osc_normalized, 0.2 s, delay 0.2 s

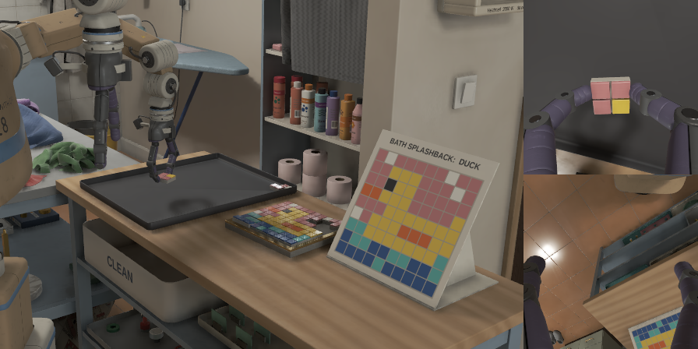R 336 -269 357, 0 0 -100, 0 100 0, 126, tips 0 -74 146, 0 74 147. L 350 449 71, -1 0 -100, 50 87 0, 34, tips 0 26 146, 0 -25 146. Base. Camera 529 -1404 688, 4 95 -32, 100 -4 1

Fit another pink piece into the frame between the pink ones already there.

[0.000, 0.000, 0.000, 0.000, 0.000, 0.000, -1.00, 0.000, 0.000, 0.000, 0.000, 0.000, 0.000, 0.091, 0.038, -0.005, -0.002, 0.006, -0.428, 0.69, 0.000, 0.000, 0.000, 0.000, 0.000, 0.000, 0.000, 0.000, 0.000]
